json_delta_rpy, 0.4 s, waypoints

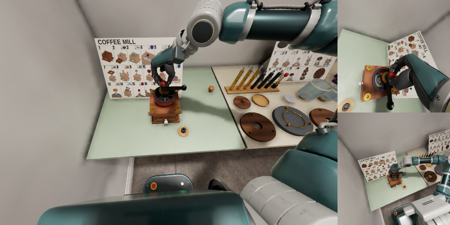R 454 -9 220, -1 0 -100, 50 86 0, 14, tips 15 31 124, 24 59 125, 6 60 125, -10 43 56, -22 42 51. Base. Camera 123 -8 518, 54 -4 -84, -7 -100 0

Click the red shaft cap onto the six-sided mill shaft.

{"arm": {"position": {"x": 0.2, "y": 0.0, "z": -3.8}, "grip": 0.00, "thumb": {"thumb_x": 1.0, "thumb_y": 13.0, "thumb_z": -3.9}, "index": {"index_x": -1.3, "index_y": -6.5, "index_z": -2.1}, "middle": {"middle_x": -0.2, "middle_y": -6.6, "middle_z": -2.9}, "ring": {"ring_x": -0.2, "ring_y": 0.3, "ring_z": -0.1}, "little": {"little_x": 0.7, "little_y": -0.9, "little_z": 0.8}}}
